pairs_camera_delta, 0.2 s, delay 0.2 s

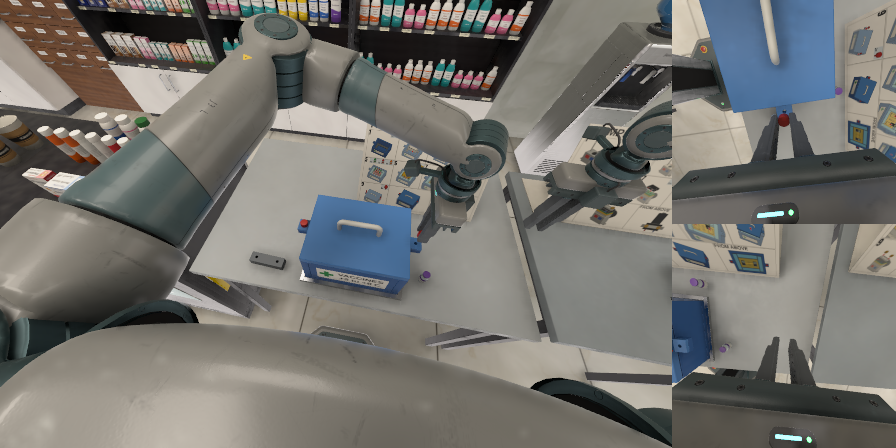R 490 -1 549, 0 53 85, 97 20 -13, 18. L 220 24 566, 0 53 85, 20 -83 52, 20. Base. Camera 691, 0 -53 -85

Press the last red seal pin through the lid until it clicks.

R: position x=+0 y=+0 z=+0 | L: position x=-1 y=+6 z=+13 rotation rx=+0.0 ry=+0.1 rz=-0.7 grip=-20 | base forward=+0 left=+0 turn_left=+0.0
